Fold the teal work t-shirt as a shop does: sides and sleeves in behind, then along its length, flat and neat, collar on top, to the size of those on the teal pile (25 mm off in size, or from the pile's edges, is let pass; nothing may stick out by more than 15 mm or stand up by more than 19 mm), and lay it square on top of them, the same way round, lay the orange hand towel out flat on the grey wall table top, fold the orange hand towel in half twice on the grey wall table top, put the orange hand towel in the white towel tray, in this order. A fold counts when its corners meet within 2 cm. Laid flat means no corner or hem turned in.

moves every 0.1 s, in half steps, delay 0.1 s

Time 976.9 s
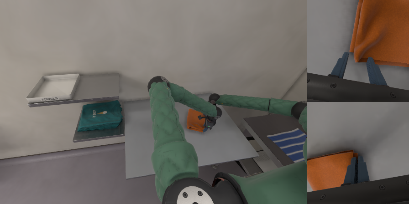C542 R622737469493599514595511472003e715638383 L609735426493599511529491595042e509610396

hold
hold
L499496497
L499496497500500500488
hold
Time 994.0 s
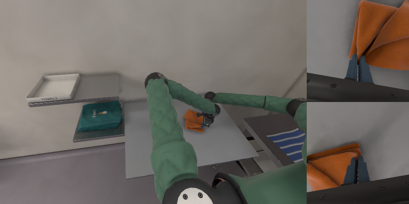C542 R616732467503599512596500470004e709635387 L603728427491599511529492595005e503604395

R488470503 L494486499497502492500
R482462505501500503500 L491482500496502489500
R475460506501500503500 L485480504497502488500
R472462507501500503500 L481478507495500487500
R470462508 L480476506496500485500
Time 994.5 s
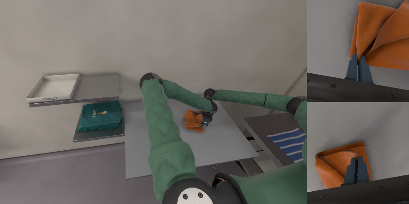C542 R612724469502599513595502470004e708633388 L600724428499600508530493595005e494604394

R468464511 L475476506495500482500
R465466512 L472474507494502480500
R464468512499500497500e452492526 L467474509494500480500
R464470512e453492524 L467474509494500480500
R462474511499500497500e451496523 L467472509494500480500
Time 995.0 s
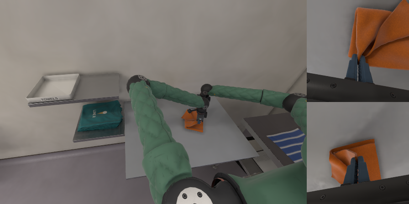C542 R604716473502599512595502470004e701629393 L594718430516599503529493596005e477606389

R469476510 L471474506494500480500
R488486503502500501500 L488484501
R506498496502500505500 L506498496499500497500e515514505
R527510490503500508500 L524508491503500508500
R535514488504500511500 L532514489505500513500
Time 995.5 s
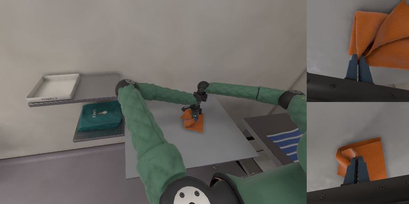C542 R600713474501599512595503470004e701628393 L590715432526597499528493596005e472607387

R538520485504500511500 L534520485505500518500
R533520487504500511500 L532520489507500519500
R529524490503500512500 L527522490508500521500
R523528489504500515500 L522528491509500524500e590500525
R523530489506500516500 L520528490510500527500
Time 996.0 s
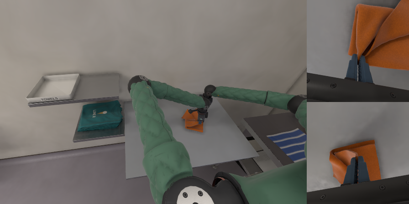C542 R609720472490598516595514471004e712633386 L598722429509599504529493595005e490604392

R520532490506500516500 L520530490510500527500
R517530492506500516500 L517526492508500526500
R515538492505500518500 L512528493507500523500
R510530494506500516500 L509522495507500519500
R506524496505500513500 L504516495507500514500
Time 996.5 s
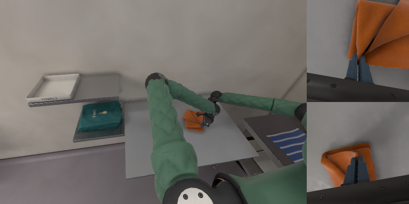C542 R615729470476595520591529472004e720640378 L603730428487598511531493595005e509605396

R503520495504500511500 L503512495504500511500
R500514496502500510500 L500508496503500508500
R499504497502500505500 L499502497502500505500
hold
hold
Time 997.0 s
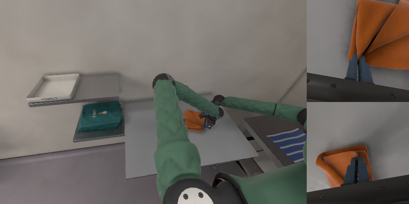C542 R616734470468592522589537472004e722643375 L604733427479597514531493595005e515605396

R497496496
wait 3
L497498496
hold
hold
L498496499
hold
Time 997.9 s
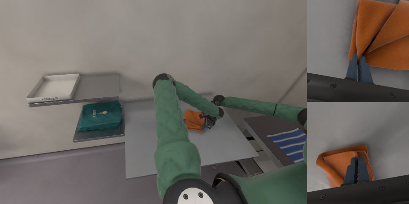C542 R616734470468592523589537472004e722643375 L604733427479597514531493595005e515606396

R496494498 L496494498499500497500
R494488499499500497500 L496488498498500495500e494504499
R491480500499500493500 L494480499498500490500
R487472500498500490500 L490474502498500486500
R482468500495500487500e465482532 L485468504495500482500
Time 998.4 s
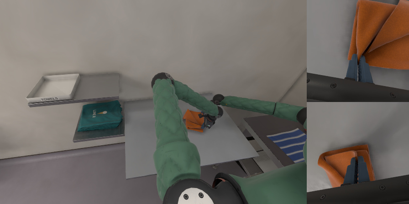C542 R615731470471593522590534472004e720641377 L603731427484598512531493595005e509604396

R477460502495500482500 L480462504493500477500
R474456503495500482500 L479460503492500474500
R471458504495500482500 L476460504491500472500
R472460507494500484500 L475462506491502472500
R468458507494500484500 L472464509491500472500e422524478
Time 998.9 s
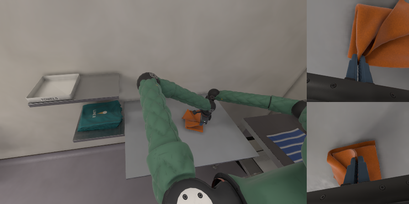C542 R608722472485597518594520471004e711634386 L598721429505600506529493595005e487604392

R471462506494500484500 L471468506491500472500e427528477
R466460506496500485500 L468468507490500469500e421536471
R465464508496500485500 L463472509490500469500
R463466509497500488500 L460474510492500470500
R464470510498500490500 L460476510492500474500
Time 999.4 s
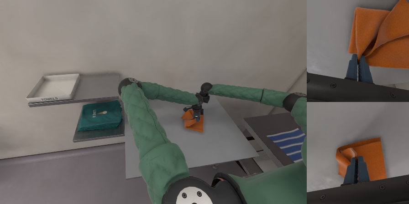C542 R600713474498599513595506470004e700628394 L590714432531595497528494596005e465610384

R471476506497500492500 L466484506494500480500
R476482504498500495500 L475488506495500482500
R485488504500500496500 L483492503495500487500
R488492501 L488494501497500492500
L496496498500500496500
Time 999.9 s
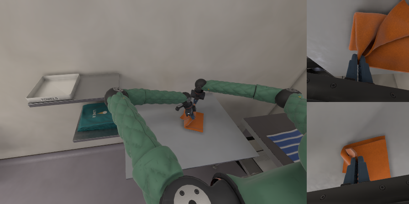C542 R593709476503599512596500470004e693626397 L583711434546588492527494596005e455617378

hold
hold
hold
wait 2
L501496498
hold
